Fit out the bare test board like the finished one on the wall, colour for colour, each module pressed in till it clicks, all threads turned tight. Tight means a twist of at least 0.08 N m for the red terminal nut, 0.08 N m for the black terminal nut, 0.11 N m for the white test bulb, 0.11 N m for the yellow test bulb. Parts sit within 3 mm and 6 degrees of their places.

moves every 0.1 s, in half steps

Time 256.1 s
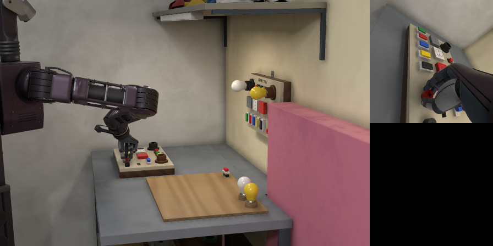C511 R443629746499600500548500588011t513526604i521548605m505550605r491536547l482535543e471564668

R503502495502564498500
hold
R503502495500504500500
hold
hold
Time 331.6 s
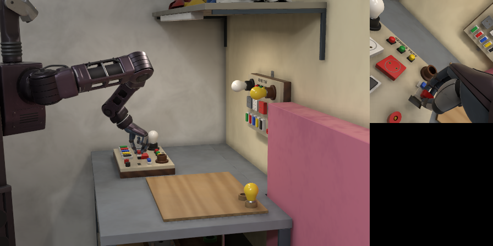C511 R457621743500600500598500521010t512525604i520547605m505547605r491536547l482535543e464537689

R501502496
R503502494t501510497i499494498m500492497
R505504491
hold
hold
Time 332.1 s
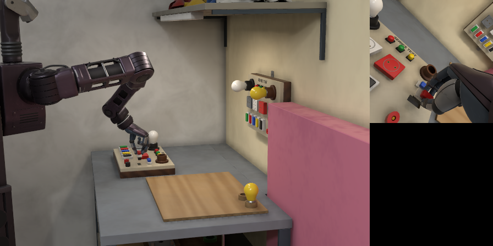C511 R457621742500600500598500521010t512524604i520547605m505546605r491536547l482535543e465538689

hold
R500512500494498499500
R498524502488496498500
R498526502490498497500
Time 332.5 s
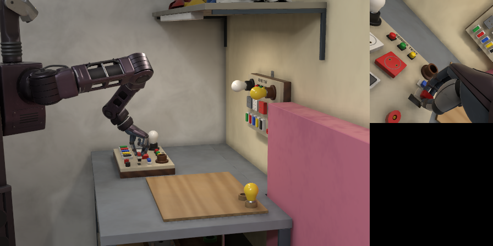C511 R457623743501600496597500522010t512524604i520546605m505546605r491536547l482535543e464539691

R498520500494500499500
R500512498
R502508498
hold
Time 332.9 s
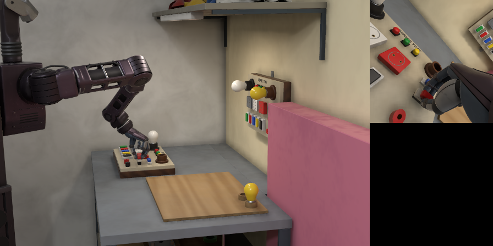C511 R457626743501600493597500522010t512524604i520546605m505546605r491536547l482535543e463541693

R500504500502500500500
R499504496508500501500
R501506492514500502500
R501508492510500503500
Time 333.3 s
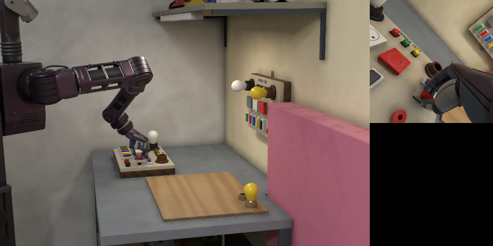C511 R457627743501600498597500522010t512524604i520546605m505546605r491536547l482535543e464542691

R501510494
hold
hold
hold
R500504498t501506499i499498499m500497498
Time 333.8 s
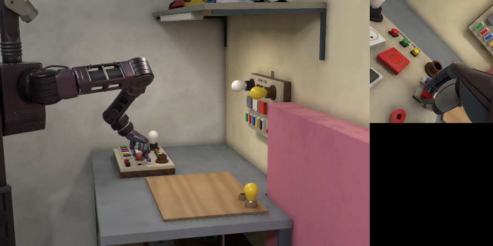C511 R457627743500600500597500522010t512524604i520546605m505546605r491536547l482535543e464542690

R501502496t500501500i500500501m500499500
Rt500498500i500502500m500502500
R499500496t500496500i500504500m500504500
R495486497t500490499i501514499m500515499r500500501l500500501e490482514
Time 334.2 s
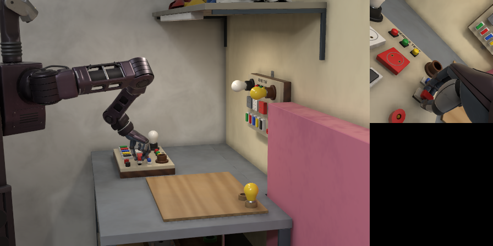C511 R457627743500600500597500522014t512522605i520548605m506548605r491536547l482535543e464542690

R494474497t500491500i501515500r500497503l501497503
R495480497t500498500i500510500m500509500r500499504l500499503
R499492496t501503500i499503500m500502500r500498504l501498503
Ri499499500r500500505l500500504
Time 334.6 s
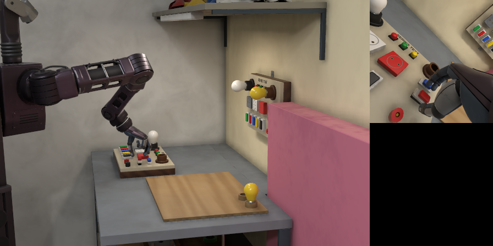C511 R456623743500600500597500522033t512516604i520562605m506561605r492534551l482533546e464539690

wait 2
Rr500500502l500500501
R500502498
Rl501500501
R500500498
